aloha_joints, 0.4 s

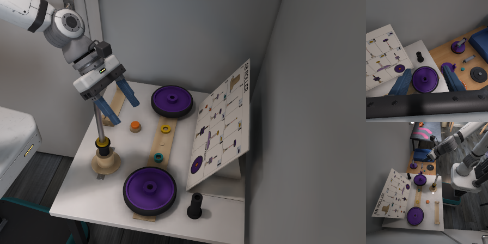R joints -32 -4 129 -57 37 -90, 490 133 386, 66 -19 -73, -28 -96 0, 63. Torso joints 479. Camera 729 -376 952, -13 67 -73, 96 26 7
[-0.552, -0.072, 2.258, -0.996, 0.647, -1.576, 0.57, 0.479]

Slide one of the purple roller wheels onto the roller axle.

[-0.424, 0.099, 2.320, -1.456, 0.374, -1.271, 0.57, 0.479]
